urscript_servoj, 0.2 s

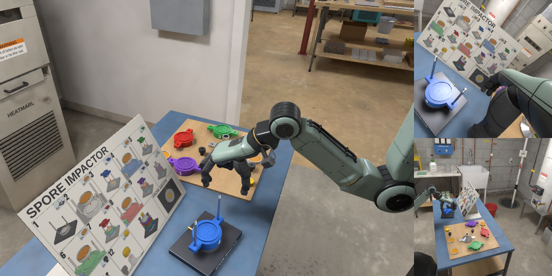R joints -55 -4 130 -8 -90 11, 334 351 930, 0 0 -100, 75 67 0, 89, tips 19 2 149, 30 110 150, 8 110 150, -13 48 80. Torso joints 682. Base. Camera -191 699 1520, 72 -39 -57, -46 -89 3
servoj([-0.9653, -0.0668, 2.2712, -0.1388, -1.5691, 0.1926])
rq_move(59)
set_thumb([0.019, 0.002, 0.149])
set_index([0.030, 0.110, 0.150])
set_middle([0.008, 0.110, 0.150])
set_ring([-0.013, 0.048, 0.080])
set_torso([0.682])
set_base([0.000, 0.000, 0.0000])

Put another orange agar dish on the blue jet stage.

servoj([-0.7960, -0.1094, 2.2829, -0.0170, -1.5216, 0.0176])
set_ring([-0.013, 0.048, 0.079])
set_base([0.000, 0.000, 0.0005])
